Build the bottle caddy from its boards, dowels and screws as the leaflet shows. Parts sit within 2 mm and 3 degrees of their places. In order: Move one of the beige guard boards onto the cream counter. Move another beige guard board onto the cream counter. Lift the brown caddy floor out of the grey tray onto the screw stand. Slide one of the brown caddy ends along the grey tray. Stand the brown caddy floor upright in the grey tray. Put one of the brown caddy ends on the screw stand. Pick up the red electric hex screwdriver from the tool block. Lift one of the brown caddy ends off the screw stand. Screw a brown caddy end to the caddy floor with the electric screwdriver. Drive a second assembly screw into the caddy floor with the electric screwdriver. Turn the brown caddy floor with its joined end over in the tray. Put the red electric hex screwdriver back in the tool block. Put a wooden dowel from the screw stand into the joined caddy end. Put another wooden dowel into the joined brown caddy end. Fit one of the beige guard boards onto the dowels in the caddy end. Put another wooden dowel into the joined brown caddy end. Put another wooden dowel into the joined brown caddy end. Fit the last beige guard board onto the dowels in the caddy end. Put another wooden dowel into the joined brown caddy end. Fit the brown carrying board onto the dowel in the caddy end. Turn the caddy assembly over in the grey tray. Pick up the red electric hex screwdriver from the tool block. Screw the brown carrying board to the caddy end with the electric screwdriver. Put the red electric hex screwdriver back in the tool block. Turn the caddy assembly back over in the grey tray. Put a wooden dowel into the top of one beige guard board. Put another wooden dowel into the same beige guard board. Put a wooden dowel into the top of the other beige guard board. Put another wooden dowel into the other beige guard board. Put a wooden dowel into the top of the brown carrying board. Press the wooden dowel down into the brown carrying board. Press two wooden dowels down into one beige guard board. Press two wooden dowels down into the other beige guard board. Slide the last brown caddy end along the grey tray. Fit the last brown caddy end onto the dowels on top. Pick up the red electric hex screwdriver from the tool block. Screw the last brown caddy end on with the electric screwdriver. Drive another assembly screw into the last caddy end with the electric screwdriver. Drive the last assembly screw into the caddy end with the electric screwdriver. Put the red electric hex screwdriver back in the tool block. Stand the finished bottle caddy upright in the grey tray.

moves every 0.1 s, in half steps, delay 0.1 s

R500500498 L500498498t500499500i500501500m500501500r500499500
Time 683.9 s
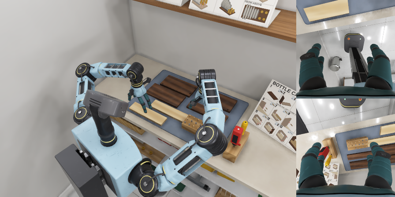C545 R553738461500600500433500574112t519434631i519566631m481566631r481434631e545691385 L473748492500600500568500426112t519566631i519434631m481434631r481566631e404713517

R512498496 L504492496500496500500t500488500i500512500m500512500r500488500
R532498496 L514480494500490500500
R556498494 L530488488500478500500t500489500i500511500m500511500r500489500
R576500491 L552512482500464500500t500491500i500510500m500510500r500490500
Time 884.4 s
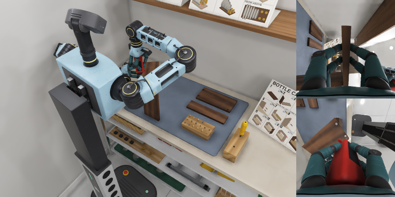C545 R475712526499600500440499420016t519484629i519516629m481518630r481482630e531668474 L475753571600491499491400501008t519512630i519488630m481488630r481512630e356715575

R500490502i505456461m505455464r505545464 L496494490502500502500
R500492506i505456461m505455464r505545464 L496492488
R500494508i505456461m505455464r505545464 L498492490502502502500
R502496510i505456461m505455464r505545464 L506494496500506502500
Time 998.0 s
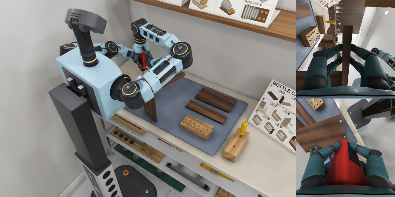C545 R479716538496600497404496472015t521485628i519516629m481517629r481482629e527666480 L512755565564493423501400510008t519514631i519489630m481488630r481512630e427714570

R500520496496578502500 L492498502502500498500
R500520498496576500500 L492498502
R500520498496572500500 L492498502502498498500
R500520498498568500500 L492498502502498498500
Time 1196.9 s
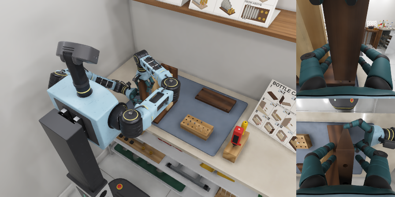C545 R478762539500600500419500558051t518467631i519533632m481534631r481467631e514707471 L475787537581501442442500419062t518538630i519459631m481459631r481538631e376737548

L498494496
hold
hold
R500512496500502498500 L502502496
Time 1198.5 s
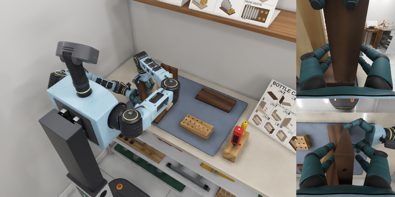C545 R478764538501600500419501559051t518467631i519533632m481534631r481467631e513709471 L475789537582500443443500418062t518538630i519459631m481459631r481538631e376738547

R500512498
R502514498
R502514496 L500506498
R500514496 L500510498
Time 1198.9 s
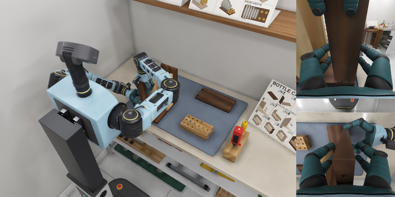C545 R478766539501600500419501559051t518467631i519533632m481534631r481467631e513710471 L475789537582500443443500418062t518538630i519459631m481459631r481538631e376738547

R500514496 L500512498
R500516498 L500514498
R502516498 L500516498
R502518498 L502516498
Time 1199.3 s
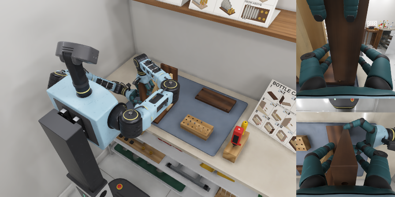C545 R478769538501600500419501559051t518467631i519533632m481534631r481467631e513711471 L475790537582500443443500418062t518538630i519459631m481459631r481538631e377738547

R502520498 L502518498
R502522498 L502518498
R502524498 L500520498
R502526498 L502520498
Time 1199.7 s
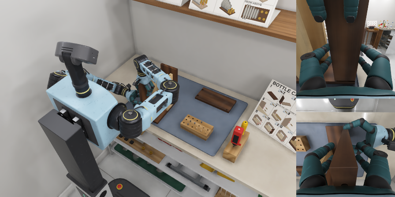C545 R478770538501600500419501559051t518467631i519533632m481534631r481467631e513712471 L475791537582500443443500418062t518538630i519459631m481459631r481538631e378740546

R502528498 L502520498
R504528498 L502520498
R504526498 Lt500462488m500557474
hold
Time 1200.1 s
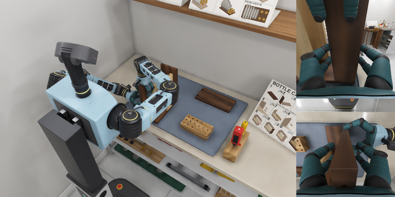C545 R478771538501600501419500559051t518467631i519533632m481534631r481467631e513712471 L475792537582499443443501418062t519538630i519459631m481459631r481538631e380741545

L502518500
hold
hold
hold
R504528500 L500522500
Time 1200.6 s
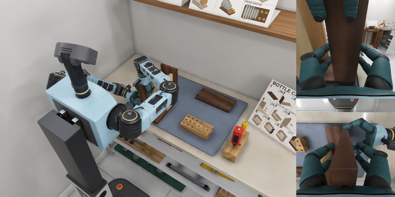C545 R478772538500600500419500559051t518467631i519533632m481534631r481467631e513713471 L475792536582499443443501418062t519538630i519459631m481459631r481538631e380741545

R504532500 L500526500
R504536500 L500530500
R504538500 L502532502
hold
L500532502
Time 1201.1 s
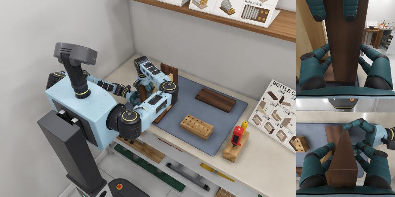C545 R478772538500600501419500559051t518467631i519533632m481534631r481467631e512713471 L475793536582499443443501418062t519538630i519459631m481459631r481538631e381741545

hold
hold
hold
R504518502 L500514500500500502500
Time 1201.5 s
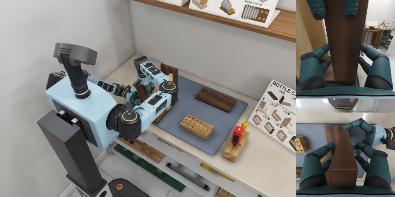C545 R478772538500600500419500559051t518467631i519533632m481534631r481467631e512713471 L475793536582498443443501418062t519538630i519459631m481459631r481538631e381742545

R504496502e504490498 L500500498500498500500t499471493i500547485m500546485r500455484
R504468502e506474500 L500498498t500490499i500517498m500517498r500484498
R502438500 Lt500501500i500499500m500499500r500501500
R500410496 L500500496t500503500i500497500m500497500r500503500
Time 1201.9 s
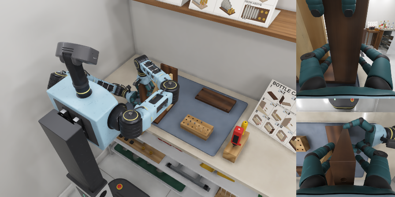C545 R478769539501600500419501559051t518467631i519533632m481534631r481467631e513712471 L475793537582498443443501418064t519539630i519459631m481459631r481540631e379741545

R498398494 Lt500504500i500495500m500494500r500504500
R498398494 Lt500512500i500488500m500487500r500511500
R500402496 Lm500489500
R498412496 Lt499507501i500495500m500495500r500507500
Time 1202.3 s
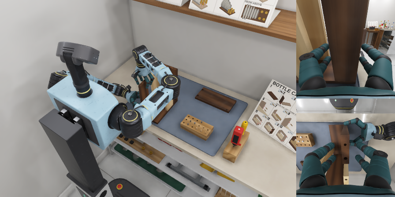C545 R478752539501600500419500559050t518467631i519533632m481534631r481467631e514704471 L475793536582498443443501418080t519548631i519451631m481451631r481547631e378741545

R498424496 L498500498
R498452496 L490500502m500502500
R500476496 L480500510t500499500
L468502518
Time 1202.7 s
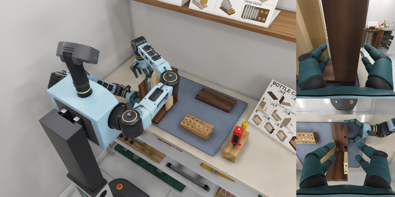C545 R478740539501600500419501559050t518467631i519533632m481534631r481467631e513698471 L474793537582498443443501418087t518552631i519448631m481448631r481551631e378741545

L460502526
L456502528
L456500526
L470500516
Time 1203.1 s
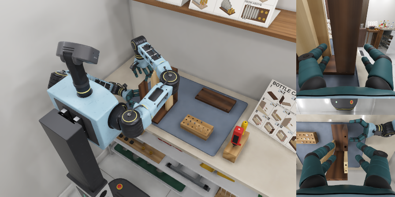C545 R478740539501600500419501559050t518467631i519533632m481534631r481467631e513698471 L467793542583498444444501417086t519551631i519448631m481449631r481551631e374740546

hold
L496500500
hold
hold
